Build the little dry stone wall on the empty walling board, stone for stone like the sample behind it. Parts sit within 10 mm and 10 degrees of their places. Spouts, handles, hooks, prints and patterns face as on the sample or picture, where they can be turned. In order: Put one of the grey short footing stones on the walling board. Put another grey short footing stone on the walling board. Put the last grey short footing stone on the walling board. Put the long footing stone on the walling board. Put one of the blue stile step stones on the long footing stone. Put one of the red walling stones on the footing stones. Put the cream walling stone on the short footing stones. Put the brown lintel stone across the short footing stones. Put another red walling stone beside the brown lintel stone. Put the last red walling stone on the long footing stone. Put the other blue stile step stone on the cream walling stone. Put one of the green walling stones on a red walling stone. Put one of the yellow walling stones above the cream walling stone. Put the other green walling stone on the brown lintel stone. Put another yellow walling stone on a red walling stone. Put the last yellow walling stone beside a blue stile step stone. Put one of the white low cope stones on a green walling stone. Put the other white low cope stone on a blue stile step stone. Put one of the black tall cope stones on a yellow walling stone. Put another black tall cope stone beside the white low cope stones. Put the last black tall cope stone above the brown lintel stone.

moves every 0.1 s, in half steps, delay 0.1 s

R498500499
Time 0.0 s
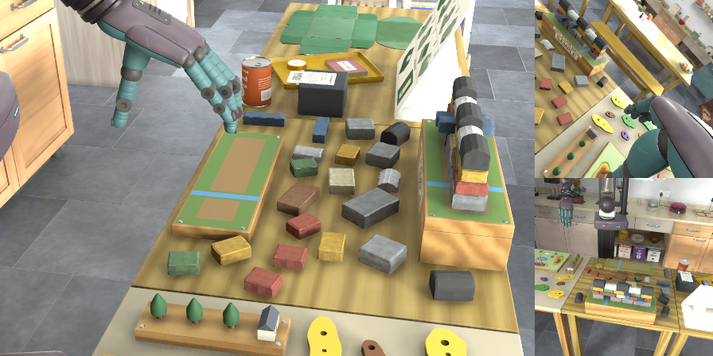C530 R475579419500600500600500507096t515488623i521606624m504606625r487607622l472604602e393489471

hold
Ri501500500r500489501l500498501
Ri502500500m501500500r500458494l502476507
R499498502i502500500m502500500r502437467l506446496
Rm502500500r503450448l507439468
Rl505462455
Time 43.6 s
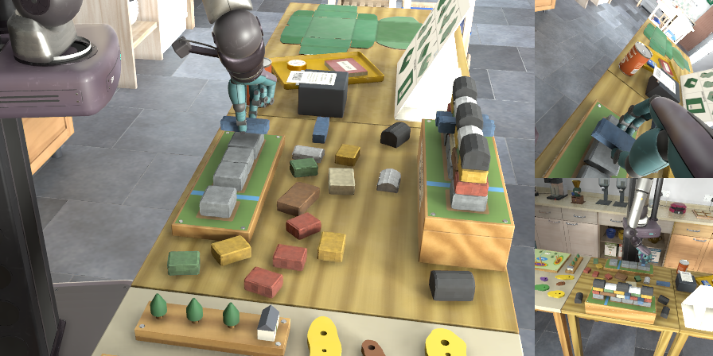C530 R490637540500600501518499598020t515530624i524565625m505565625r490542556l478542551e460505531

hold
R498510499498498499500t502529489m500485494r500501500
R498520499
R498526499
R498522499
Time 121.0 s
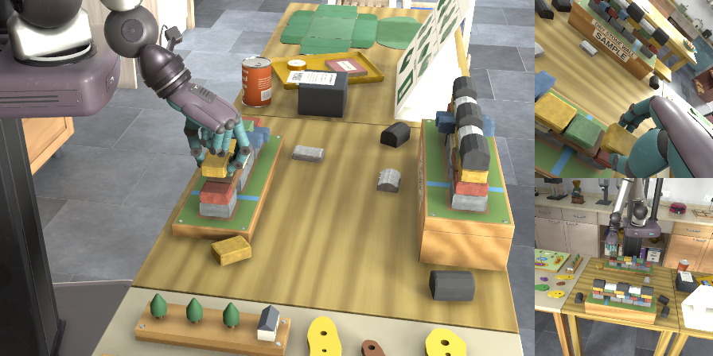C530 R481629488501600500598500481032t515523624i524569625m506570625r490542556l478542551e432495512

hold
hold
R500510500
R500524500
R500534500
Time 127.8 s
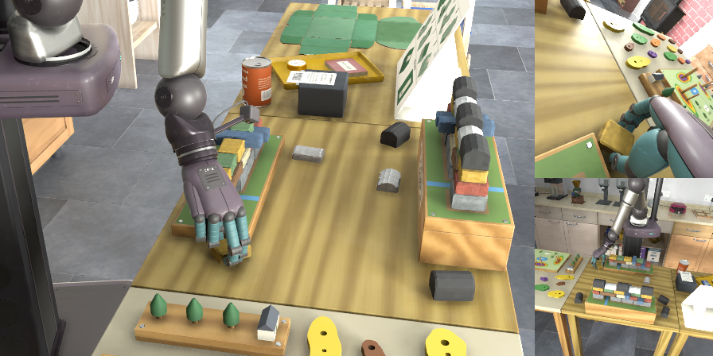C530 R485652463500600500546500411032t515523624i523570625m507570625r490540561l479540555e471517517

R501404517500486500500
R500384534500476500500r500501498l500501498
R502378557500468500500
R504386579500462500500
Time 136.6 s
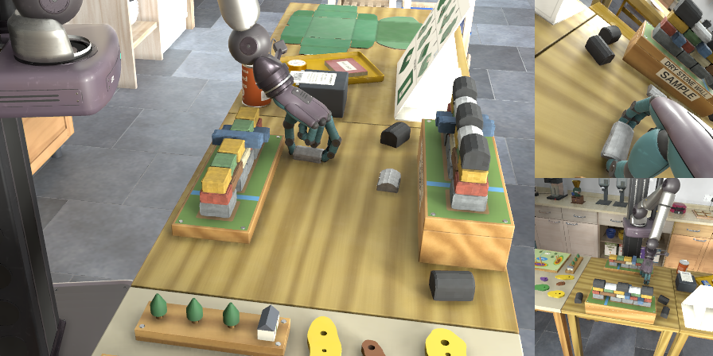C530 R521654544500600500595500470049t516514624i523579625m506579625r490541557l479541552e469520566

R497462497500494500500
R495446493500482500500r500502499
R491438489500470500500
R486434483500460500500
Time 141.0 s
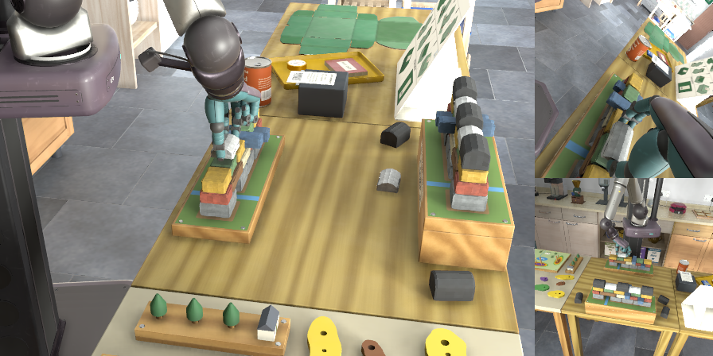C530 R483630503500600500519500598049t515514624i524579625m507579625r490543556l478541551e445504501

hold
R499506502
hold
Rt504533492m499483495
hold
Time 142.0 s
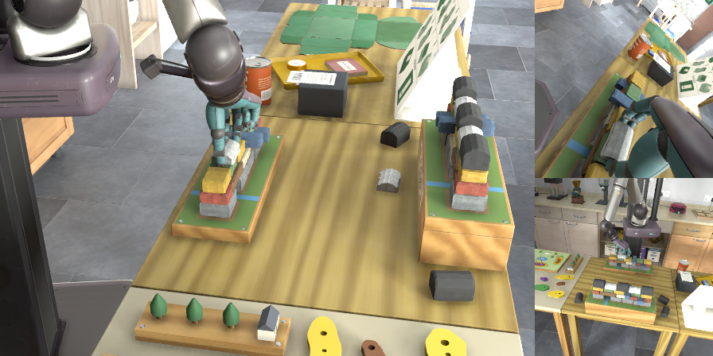C530 R483632503500600501519500598050t516513624i524579625m506579625r490543556l478541551e446505500

R497496500t500497500i500504500m500505500
R499484502t500491500i500511500m500511500r500499502l500499501
R504472501t500483499i500515500m500519499r500498504l501497503
R528466508498502499500t500489500i500511500m500512500r500499503l500498505
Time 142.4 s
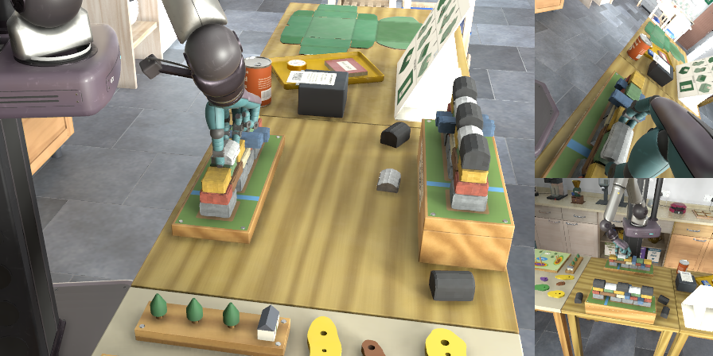C530 R483631503500600501519499598066t515506624i524587626m506587625r490542557l478541552e445504501

R555470512498502496500m500505500r500499506
R591486519t500501500m500499500l500500502e526510506
R614504523498504493500r500499505l501500502e545526496
R627522526498504493500r500500502e562540489
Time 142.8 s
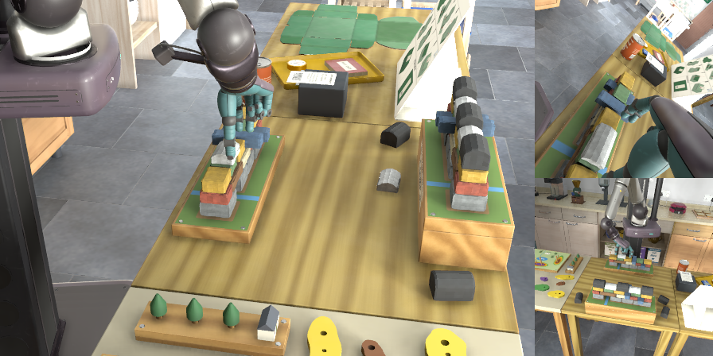C530 R493627505501600500520500598082t515498624i524595625m506595625r490540564l478539556e448505503

R633534528498506490500r500500502l500500502e570548488
R633540528498504490500l500500502e573556491
R633544528498506490500e576562494
R631546527498504490500e575566498
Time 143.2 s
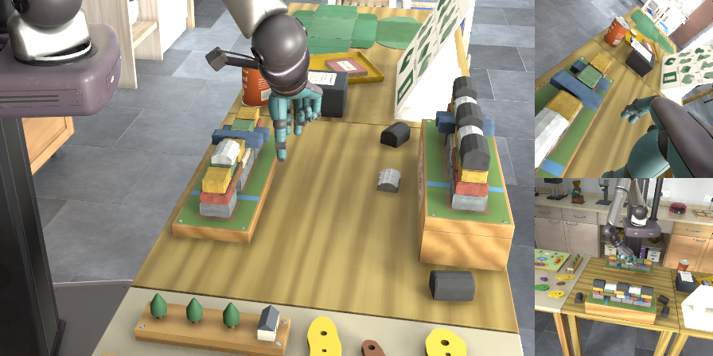C530 R514632509505600499522500598081t515498624i524595625m506595625r490540566l479539559e460513502

R630546529498504490500l500500501e576570504
R631546527498504490500e576574506
R629546527498506490500e572576511
R617540526496506492500e564572514
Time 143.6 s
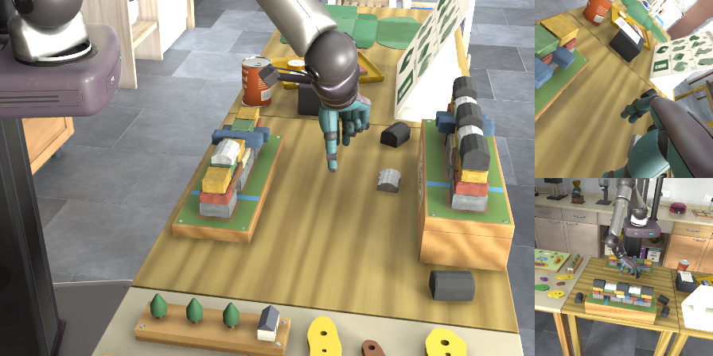C530 R536640514509600498524500597081t515498624i524595625m506595625r490540566l478539560e472524503

R600532521496504492500
R576520515
R553512511
R530506507
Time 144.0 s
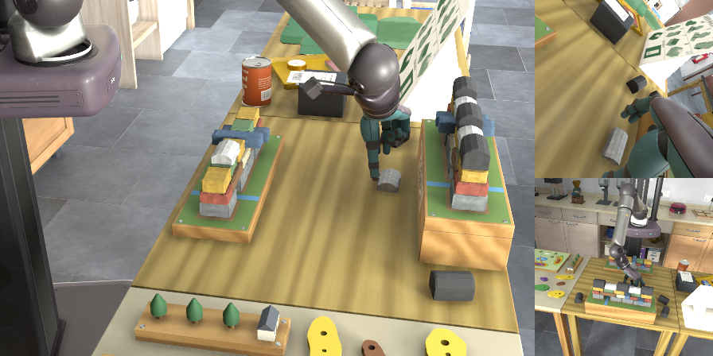C530 R552645517513599496526501596081t515498624i524595625m506595625r490540566l478539560e479533505

hold
hold
R500498500
hold
hold
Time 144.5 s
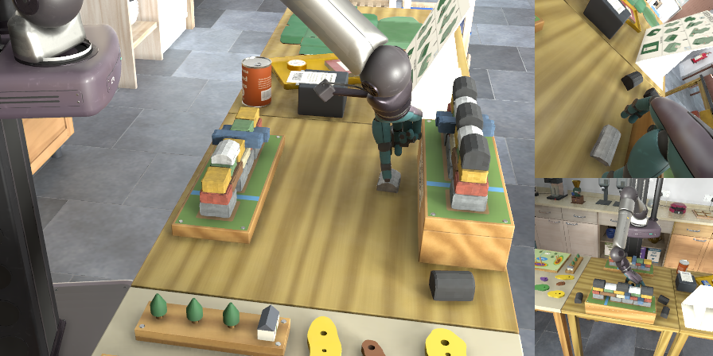C530 R555645518513599496527501596081t515498624i524595625m506595625r490540566l478539560e480535506

R498512499501500498500t500507500i500495500m500495500
R497524500
R499536502t500507500i500495500m500495500
R499540502t500506500i500495500m500495500
R500534500t500506500i500495500m500495500
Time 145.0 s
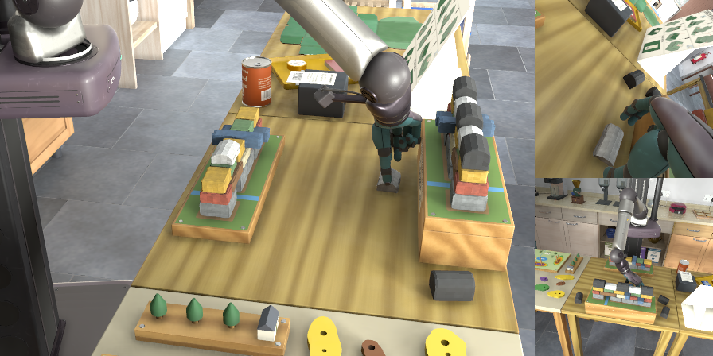C530 R555649518514599496527500596069t515506624i524589625m506590625r490540566l478539560e481538505

R497526500t500506500i500495500m500495500
R500514500t500505500i500495500m500495500
Rt500504500i500495500m500495500
Rt500504500i500495500m500495500
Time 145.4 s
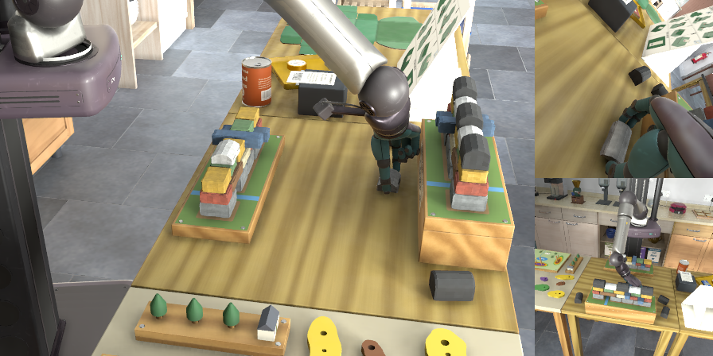C530 R555654518514599496527500596055t515513624i524583625m506583625r490540566l478539560e483540505

Rt499499500i500495500m500495500
Ri500499500m500501500
Rt500512499i499495499m500496499r500500499l501500499
R496494499t502525496i499490499m500491498r500500497l501500497
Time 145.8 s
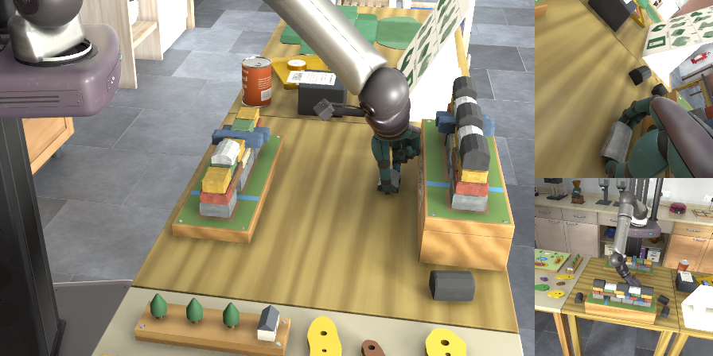C530 R555654518514599496527500596054t515512624i524581625m506581625r490540566l478539560e483540505

R494482500t503533493i499485498m500485497
R482466503m500484496r500500497l501500497e483468496
R461452509t503531492i499482497m499482495r500500497l501500497
R433442514500498500500m499483496r500500497
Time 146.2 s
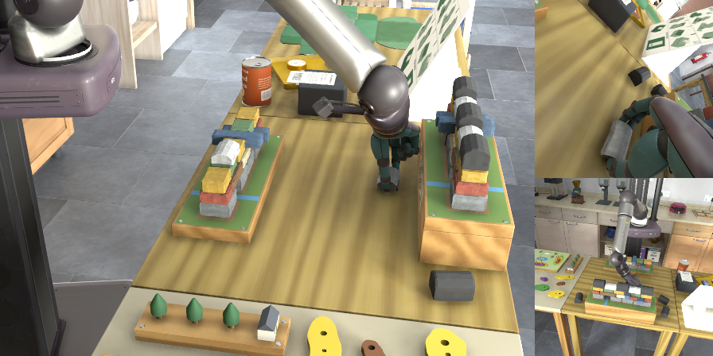C530 R554651518514599496527500596050t515516624i524580625m507580625r490540563l479539556e480536504

R408436519500496500500r500500497l500500498
R390434525
R382436526500496500500t502532492r500501497l500501498e423408501
R376440526502496501500
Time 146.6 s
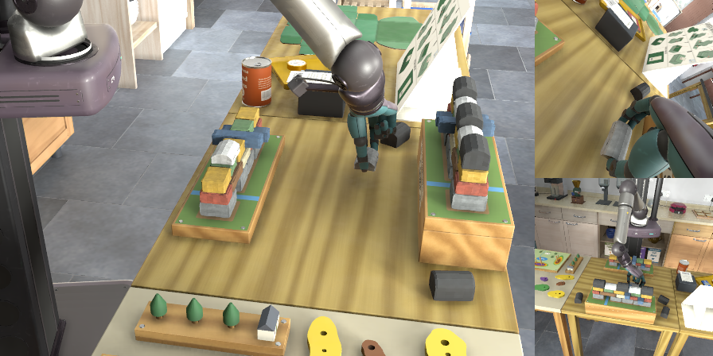C530 R540641521514599496525500597049t516515624i524580625m506580625r491540559l479539554e470521505

R376444526502494501500
R373448526r499501498l500501499
R372452528500494500500
R369456528e412434520
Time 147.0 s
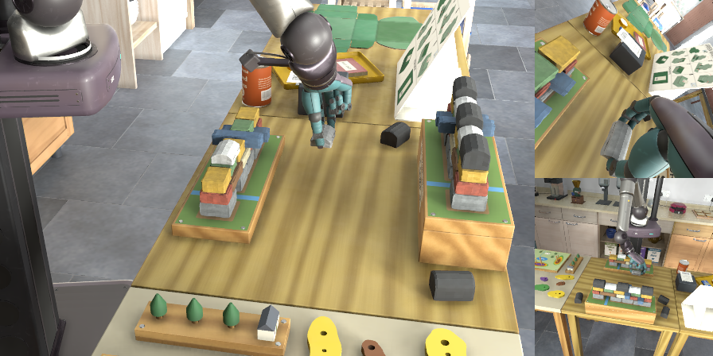C530 R520632525514599497523500597049t516515624i524580625m506580625r490541557l479540552e457508506

R368464530500494500500r500502499l500501499e412442520
R375474528
R387486525
R408496519500496503500
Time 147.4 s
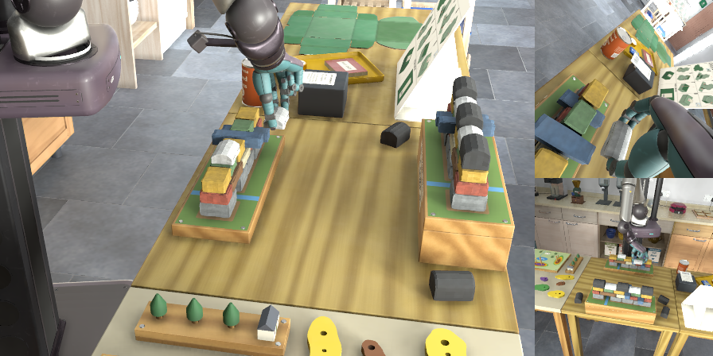C530 R499627529515599497520500598049t516515624i524580625m506580625r490543556l478542551e443500510

R433504514
R457506508
hold
R490502502500500500500
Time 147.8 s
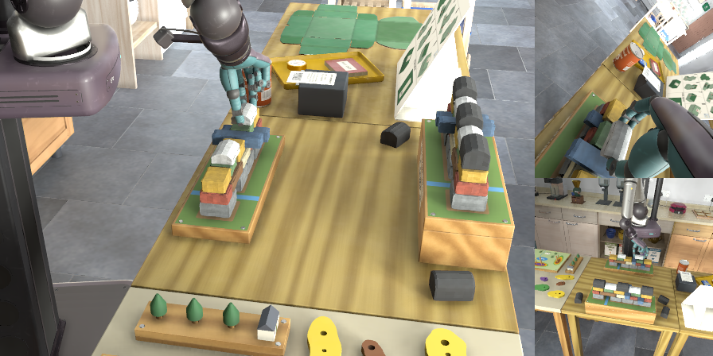C530 R489628532514599497519500598049t516515624i524580625m506580625r490543556l478542551e440498511

hold
hold
hold
R498508499
R497518497
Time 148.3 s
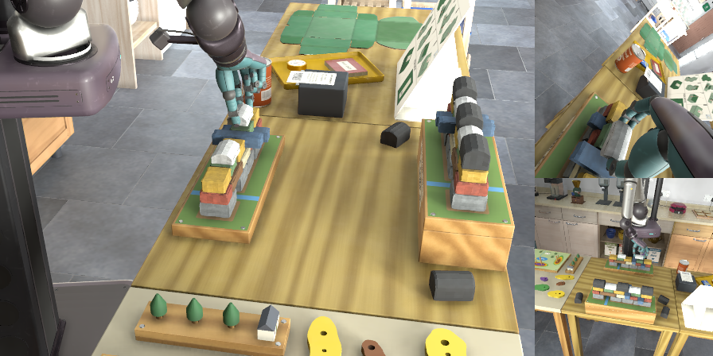C530 R488628532514599497519500598049t516515624i524580625m506580625r490543556l478542551e440498510

R498522496
R498520499
R498512499
hold
